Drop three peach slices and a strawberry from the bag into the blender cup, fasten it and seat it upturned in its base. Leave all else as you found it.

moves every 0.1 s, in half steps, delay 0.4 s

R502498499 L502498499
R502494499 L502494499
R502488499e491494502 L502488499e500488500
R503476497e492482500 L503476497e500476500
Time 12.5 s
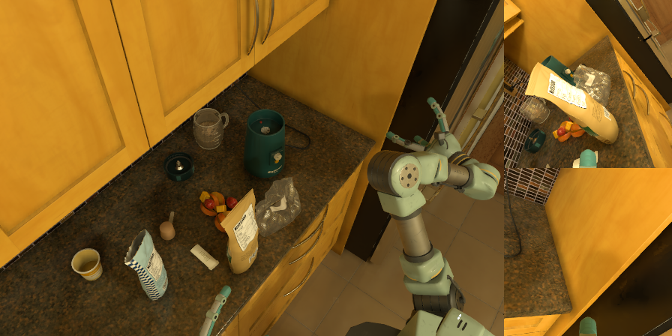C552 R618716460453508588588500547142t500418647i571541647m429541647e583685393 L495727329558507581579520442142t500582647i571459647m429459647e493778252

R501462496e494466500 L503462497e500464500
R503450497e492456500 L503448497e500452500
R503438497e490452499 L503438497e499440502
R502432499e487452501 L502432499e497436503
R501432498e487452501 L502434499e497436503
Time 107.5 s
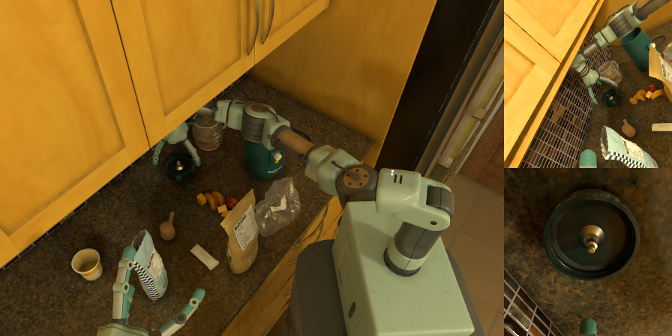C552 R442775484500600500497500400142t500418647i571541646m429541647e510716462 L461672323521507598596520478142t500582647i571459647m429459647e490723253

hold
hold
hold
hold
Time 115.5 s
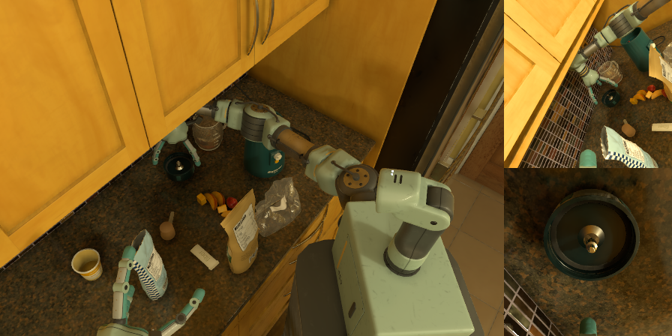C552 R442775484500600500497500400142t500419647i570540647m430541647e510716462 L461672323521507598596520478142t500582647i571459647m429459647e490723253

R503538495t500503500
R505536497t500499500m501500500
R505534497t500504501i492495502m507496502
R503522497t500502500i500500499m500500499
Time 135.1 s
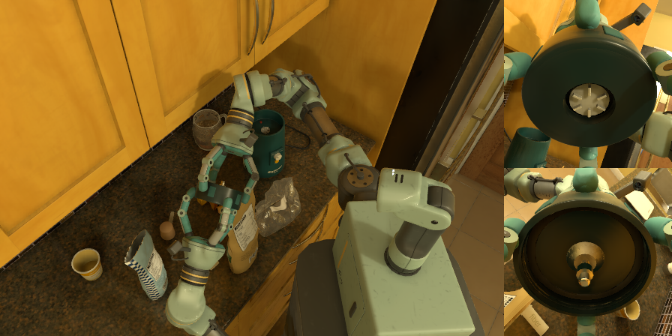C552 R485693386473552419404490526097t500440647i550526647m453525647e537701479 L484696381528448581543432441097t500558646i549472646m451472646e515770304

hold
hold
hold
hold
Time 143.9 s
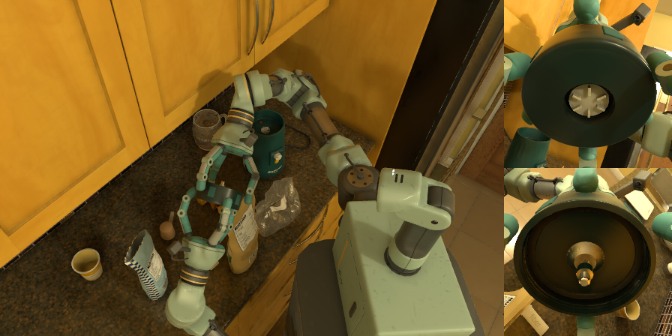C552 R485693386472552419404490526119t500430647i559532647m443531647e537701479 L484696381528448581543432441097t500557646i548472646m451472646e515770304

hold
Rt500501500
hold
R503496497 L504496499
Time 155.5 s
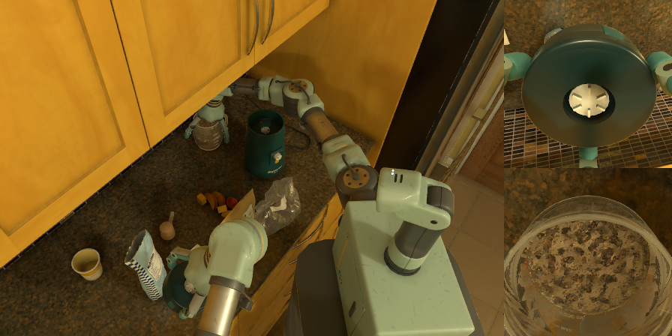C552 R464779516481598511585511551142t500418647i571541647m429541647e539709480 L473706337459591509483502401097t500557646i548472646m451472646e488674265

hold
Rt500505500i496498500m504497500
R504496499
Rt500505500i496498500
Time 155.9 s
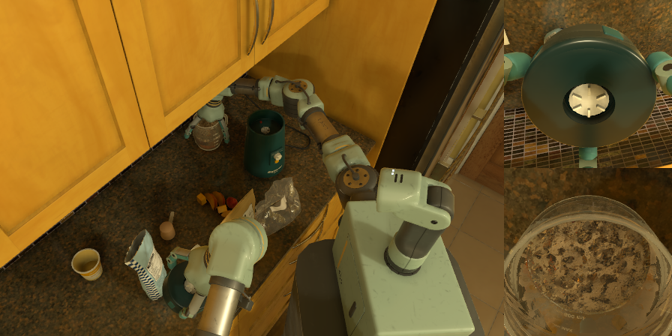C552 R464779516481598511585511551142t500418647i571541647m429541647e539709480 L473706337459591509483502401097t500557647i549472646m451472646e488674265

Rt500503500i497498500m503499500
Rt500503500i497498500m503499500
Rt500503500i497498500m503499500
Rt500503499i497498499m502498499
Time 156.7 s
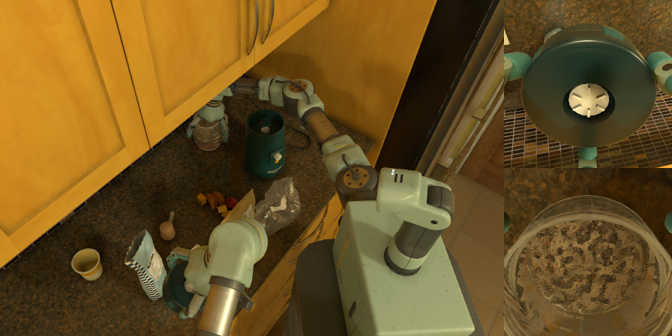C552 R465779516481598511585511551130t500427647i563536647m437537647e539709480 L473707337459591509483502401097t500557647i549472646m451471646e488674265

Rt500503500i496498500m504498500
Rt500503500i496497500m504498500 Li462520490m538523490
Rt500503500i496497500m504498500
Rt500503500i496497500m504498500
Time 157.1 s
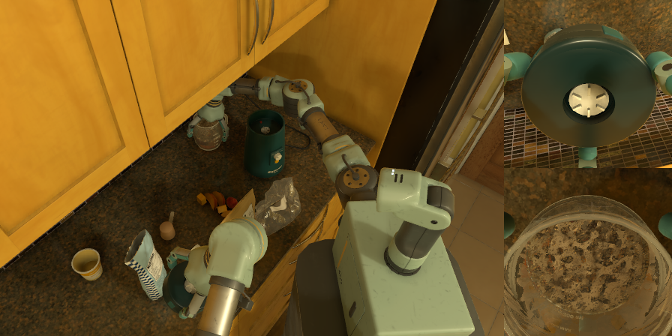C552 R465779517481598511585511551121t500431646i558534647m441534647e539709480 L473707337459591509483502401097t500557647i549472646m451471646e488674265

Rt500504500i495497500m504498500
Rt500504500i495497500m499500500
Rt500504500i499500500m499500500
Rt500504500i500501500
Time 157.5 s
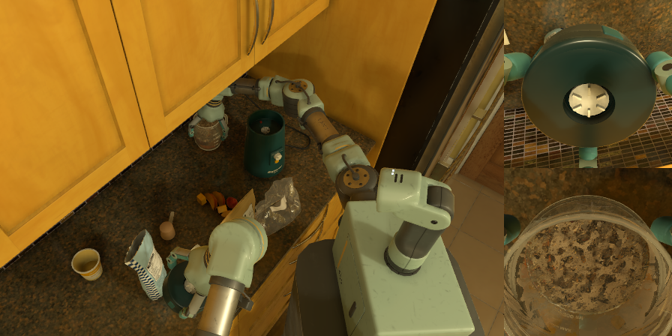C552 R465779517481598511585511551111t500435646i553531646m445532647e539709480 L473707337459591509483502401097t500557647i548472646m451472646e488674265

Rt500504501i492496501m508496501
Rt500515500i477486498m523487499
Rt500526498i464478493m537479495
Rt500529497i460477491m540478493
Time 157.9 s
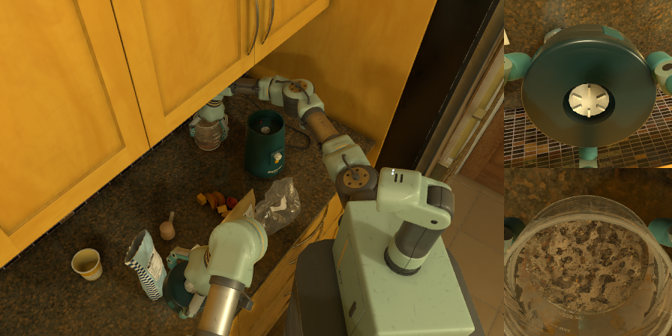C552 R465779517481598511585511551107t500439646i552530646m444532647e539709480 L473706337459591509483502401097t500557647i548472646m451472646e488674265

hold
hold
hold
hold
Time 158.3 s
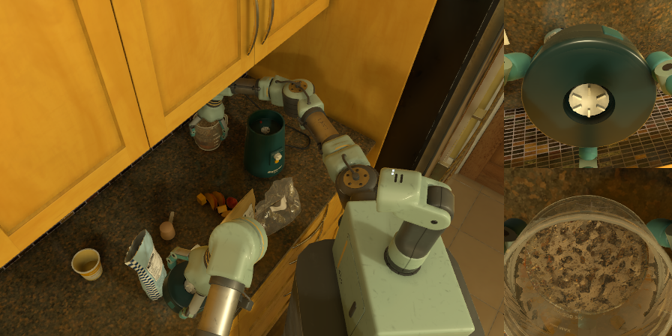C552 R465779517481598511585511551102t500441647i550528647m447530647e539709480 L473706337459591509483502401097t500557647i548472646m451472646e488674265

hold
hold
hold
hold
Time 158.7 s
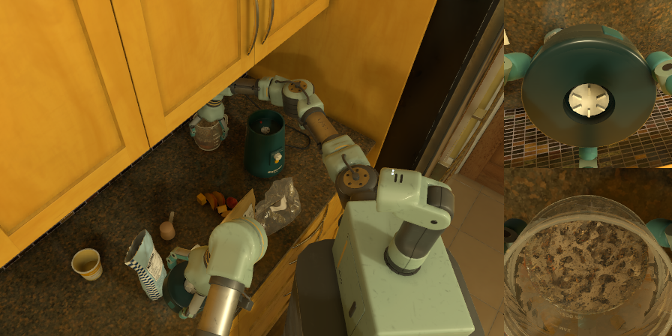C552 R465779516482598510585511551102t500441647i550528647m447530647e539709479 L473707337459591509483502401097t500557647i548472646m451472646e488674265

hold
hold
Rm540480493
hold
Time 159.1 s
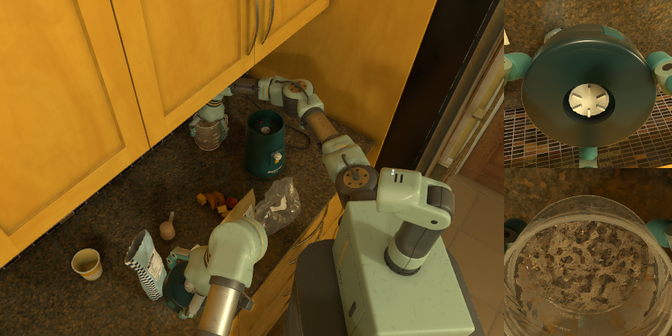C552 R465779516482598510585511551102t500441647i550528647m447530647e539709479 L473706337459591509483502401097t500557647i548472646m451472646e488674265

hold
hold
hold
R503488497
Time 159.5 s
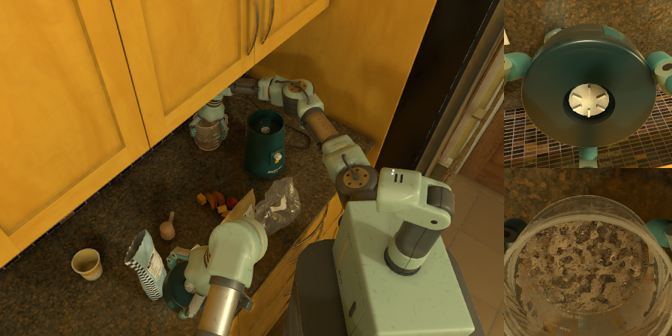C552 R465779516482598510585511551102t500441647i550528647m447530647e539709479 L473707337459591509483502401097t500557647i548472646m451472646e488674265

R502478499
R502470499
R502466499
R503472497 Lm539522490
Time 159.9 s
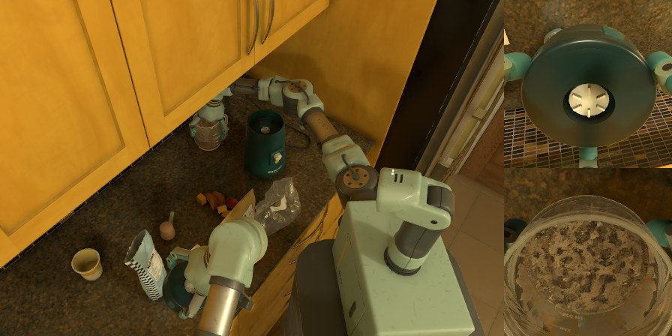C552 R465779516482598510585511551102t500441647i550528647m447530647e539709479 L473707337459591509483502401097t500557647i548472646m451472646e488674265

R503476495
hold
hold
hold
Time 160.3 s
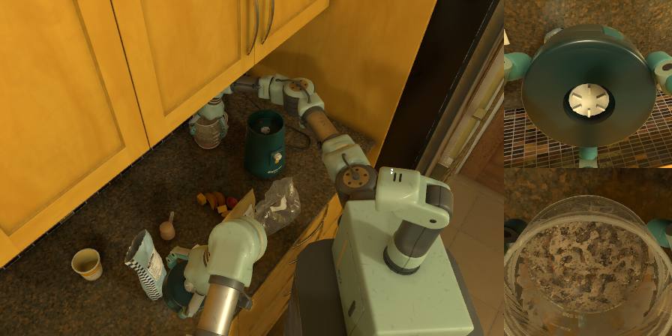C552 R465776517481598511585511551102t500441647i550528647m447530647e539709480 L473707337459591509483502401097t500557647i548472646m451472646e488674265

hold
hold
Rt500532495i459477489m541477491
R506492493
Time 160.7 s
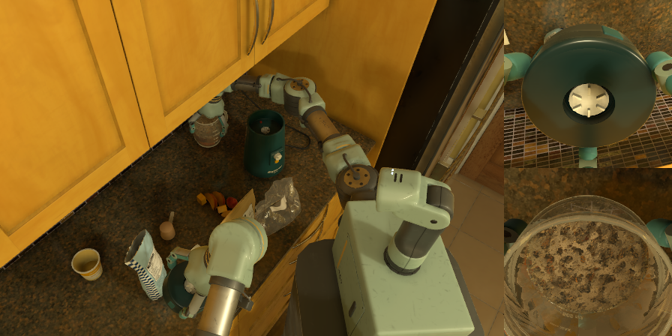C552 R464775517481598511585511551102t500441647i550528647m447530647e540708480 L473706337459591509483502401097t500557647i548472646m451472646e488674265

hold
hold
hold
R503490497
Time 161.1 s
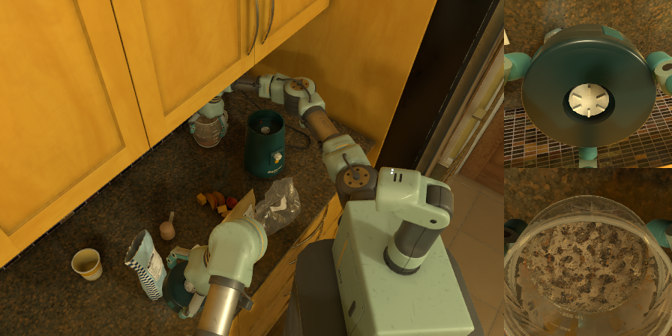C552 R464775517481598511585511551102t500442647i550529647m447530647e540708480 L473707337459591509483502401097t500557647i548472646m451472646e488674265

hold
hold
R503492497
hold
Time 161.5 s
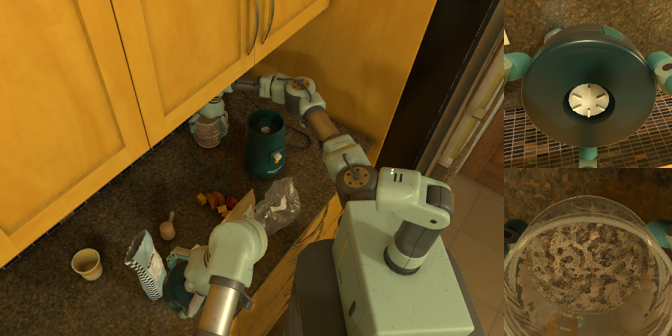C552 R465775516481598511585511552102t500442646i550529647m447530647e540708480 L473707337459591509483502401097t500557647i548472646m451472646e488674265

hold
hold
hold
hold
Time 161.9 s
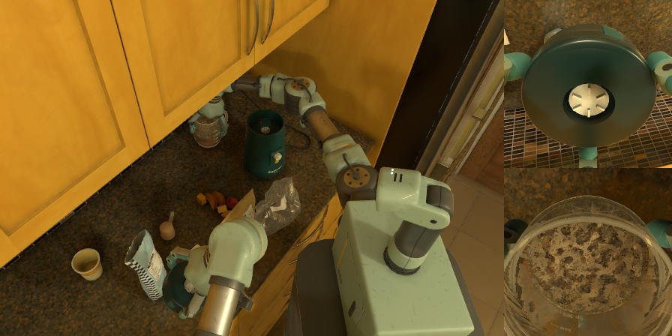C552 R465774516481598511585511551102t500442646i550529647m447530647e540708480 L473707337459591509483502401097t500557647i548472646m451472646e488674265

hold
hold
hold
hold
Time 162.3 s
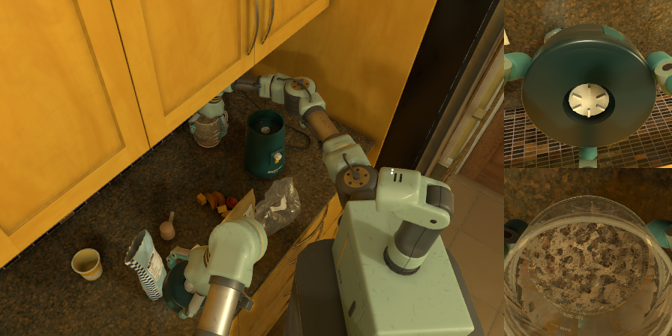C552 R465775516481598511585511551102t500442646i550529647m447530647e540708480 L473707337459591509483502401097t500557647i548472646m451472646e488674265

hold
hold
hold
hold
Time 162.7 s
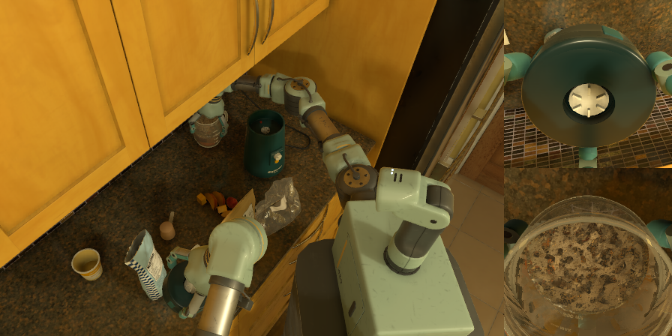C552 R465775516481598511585511551102t500442646i550529647m447530647e540708480 L473707337459591509483502401097t500557647i548472646m451472646e488674265

R529492508500498500500
R553492518500494500500
R579492531500492500500
R592492536500490500500 L505496497
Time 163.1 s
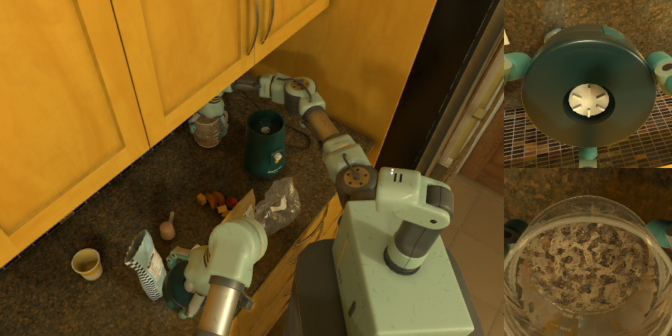C552 R465775516481598511585511551102t500442646i550529647m447530647e540708480 L473707337459591509483502401097t500557647i548472646m451472646e488674265

R598492538500490500500
R598492538500490500500
R598492536500490500500
R597490533500490500500
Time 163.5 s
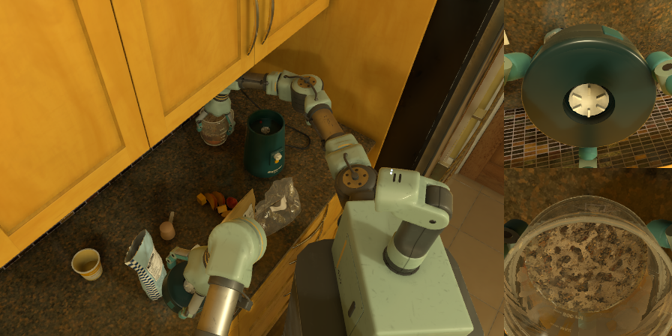C552 R472775519481598510584511554102t500442646i550529647m447530647e545707482 L473707337459591509483502401097t500557647i548472646m451472646e488674265

R600490530500490500500
R601490526500490500500e567480505
R605490525500492500500e567486503
R606490521500492500500
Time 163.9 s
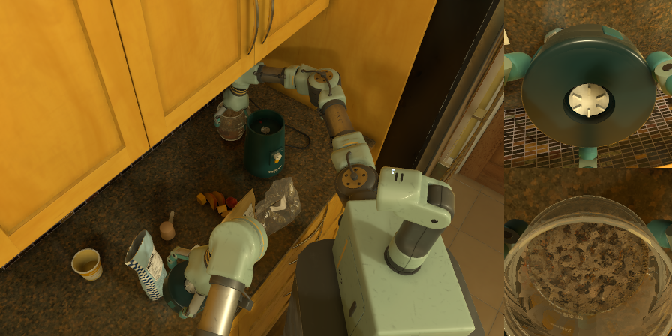C552 R487775526481598509580511559102t500442646i550529647m447530647e557703484 L473706337459591509483502401097t500557647i548472646m451472646e488674265

R609490516500492500500
R611490510500490500500
R613490504500488500500
R612488498498486499500
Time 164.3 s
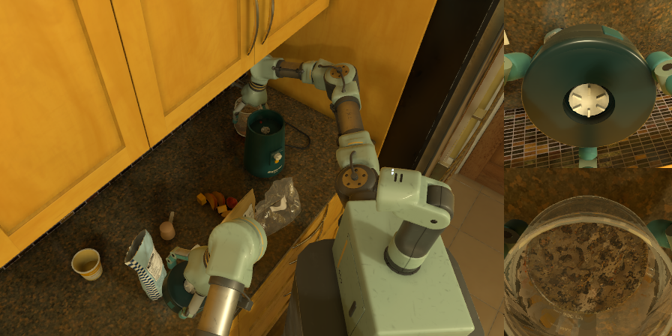C552 R503774530480598508577511563102t500442646i550529647m447530647e569699484 L473707337459591509483502401097t500557647i548472646m451472646e488674265

R611488487499480498500
R609488479499474498500
R604490465501464498500e585496476
R599490453501454498500
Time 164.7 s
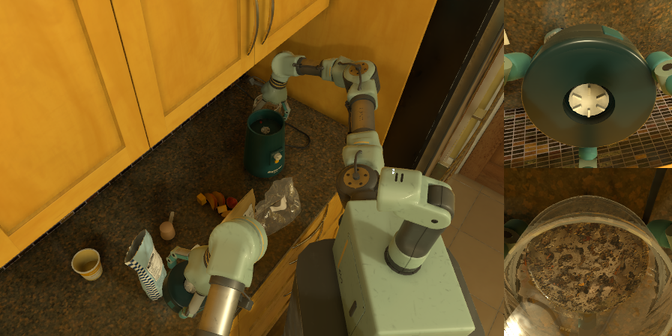C552 R520774532480598507573511567102t500442646i550529647m447530647e582696483 L473706337459591509483502401097t500557647i548472646m451472646e488674265

R590490439501442498500
R583490428499434496500
R574492420499428496500
R570492415499426496500
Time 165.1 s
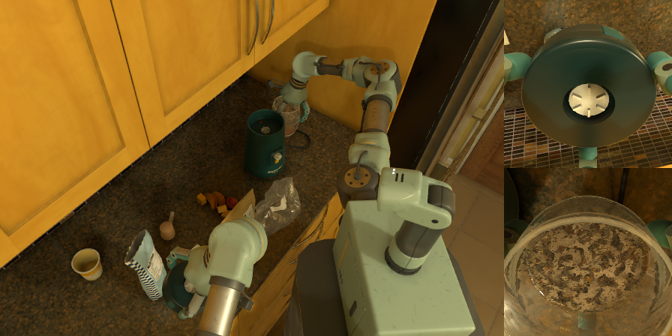C552 R537773529480598503563510577102t500442646i550529647m447530647e595693480 L473707337459591509483502401097t500557647i548472646m451472646e488674265

R560492412499424498500e562506467
R552494410501426498500e558512468
R540496411501428498500
R527498412501434498500
